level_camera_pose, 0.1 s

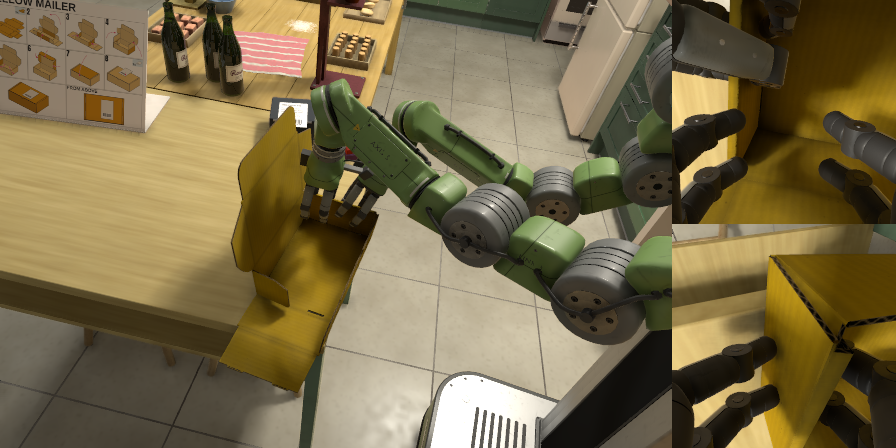R 87 712 757, -46 87 -19, -20 -31 -93, 9, tips 18 -11 143, 18 13 142, -18 12 143, -18 -11 143. L 24 662 734, -5 99 15, -23 13 -96, 50, tips 18 33 146, 18 -33 146, -18 -33 146, -18 33 147. Base. Camera 1538, 6 70 71, 100 -9 0
R522678439454587481480469407009t500500500i500500500m500500500r500500500 L506666433495599515477513404050t500500500i500500500m500500500r500500500 B500500500

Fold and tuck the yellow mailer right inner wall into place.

R522678439454587481480469407005t500501500i500497499m499490495r499503500 L506666434495599515477513403050m500499500
